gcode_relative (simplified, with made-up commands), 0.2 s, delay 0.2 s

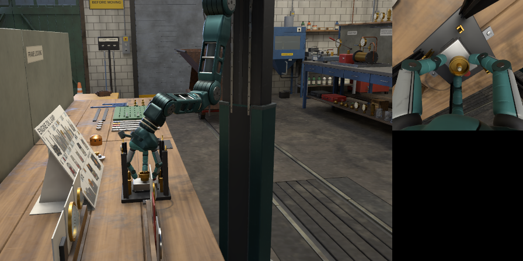R 489 3 72, -3 -10 -99, -96 28 0, 48, tips 0 -32 152, 28 16 153, -28 16 152. Base. Camera 1306 969 517, -73 -65 -23, -66 75 -1

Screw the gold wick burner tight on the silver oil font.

G91 G1 X-0.8 Y-0.3 Z-0.5 A0.0 B0.0 C0.0 S48.3
